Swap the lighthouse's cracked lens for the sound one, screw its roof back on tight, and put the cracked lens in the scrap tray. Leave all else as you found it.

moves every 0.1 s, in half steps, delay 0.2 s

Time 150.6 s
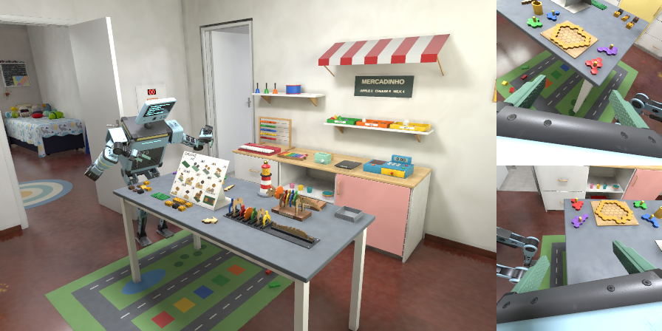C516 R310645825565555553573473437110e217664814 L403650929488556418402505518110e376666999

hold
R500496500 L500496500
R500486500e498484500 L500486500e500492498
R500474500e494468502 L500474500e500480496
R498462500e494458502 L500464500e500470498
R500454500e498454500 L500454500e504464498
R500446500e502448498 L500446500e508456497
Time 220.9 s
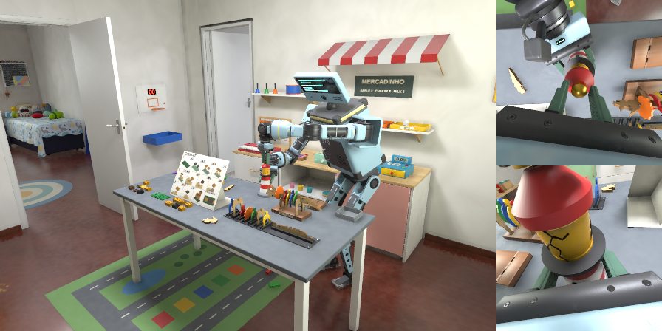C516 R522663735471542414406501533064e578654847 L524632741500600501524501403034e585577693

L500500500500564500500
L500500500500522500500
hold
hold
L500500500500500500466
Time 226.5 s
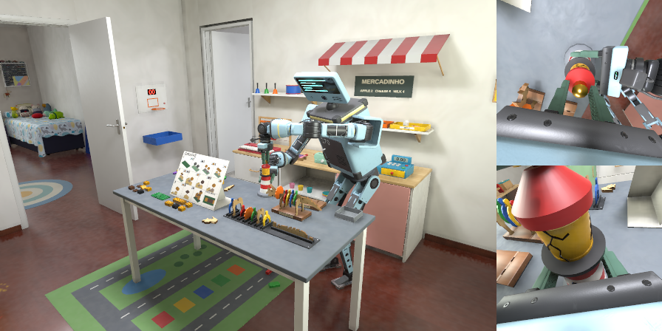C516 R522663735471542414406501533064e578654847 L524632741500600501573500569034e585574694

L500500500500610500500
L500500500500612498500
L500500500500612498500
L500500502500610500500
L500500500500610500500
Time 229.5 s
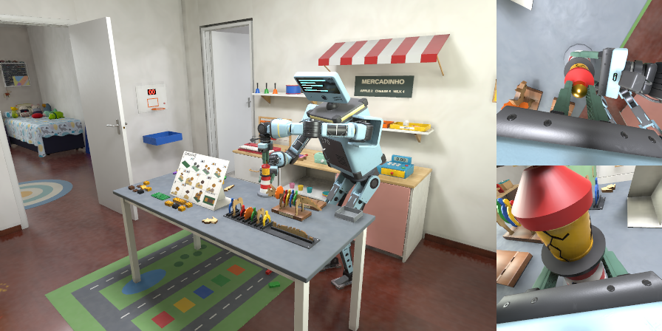C516 R522663735471542414406501533064e578654847 L524632741500600501534499594025e585573694

L500500498498390500500
L500500498500388500500
L500500498498388500500
L500500498498388500500e500486506
L500500498500388500500
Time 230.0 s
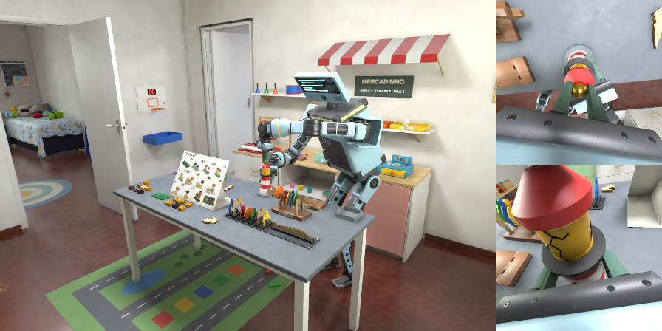C516 R522663735471542414406501533064e578654847 L524632741500600501435499576025e586572694

L500500498500390500500
L500500498498390500500
L500500498498388500500
L500500498500388502500e502480504
L500500498500414502510
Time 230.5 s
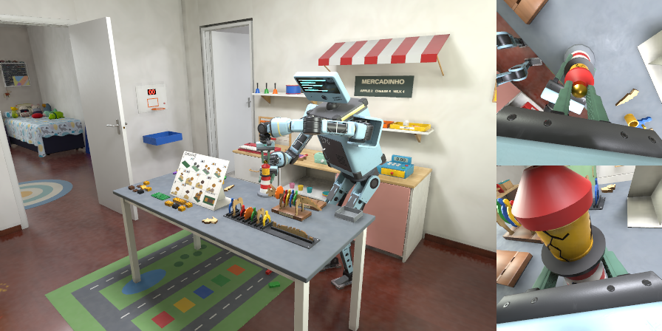C516 R522663735471542414406501533064e578654847 L524632741500600501402500482025e586569695

L498500498498458500509
hold
L500498500500500500500
L500498500500526500500
L500500500500570500500
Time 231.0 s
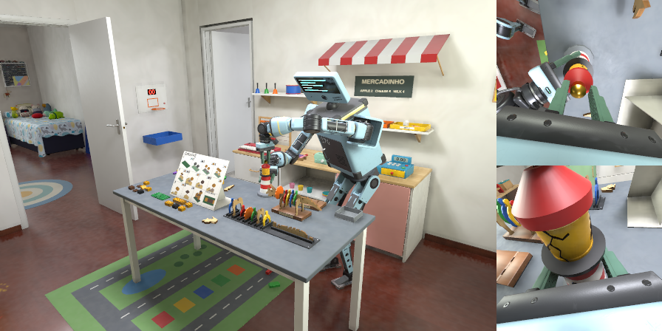C516 R522663735471542414406501533064e578654847 L524632741500600500416500445034e586566696

L500502502500600500500
L500502500500610500500
L500500500500612498500
L500500500500612498500
L500500502500610500500
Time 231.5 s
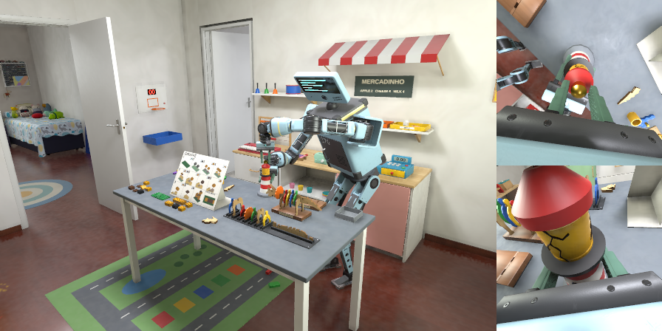C516 R522663735471542414406501533064e578654847 L524632741500600500404500529034e586569695

L500502500500610500500
L500500500500610500500
L500500500500612500500
L500500500500612500500
L500500500500610498500
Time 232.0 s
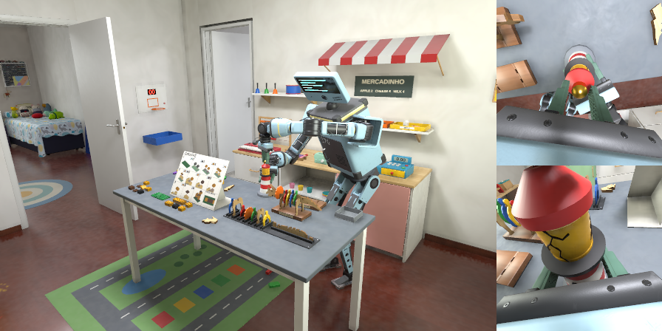C516 R522663735471542414406501533064e578654847 L524632741500600501477499597034e586572694

L500500500500610498500
L500500502500612500500
L500500500500612500500
L500500500500610500500
L500502500500610500500
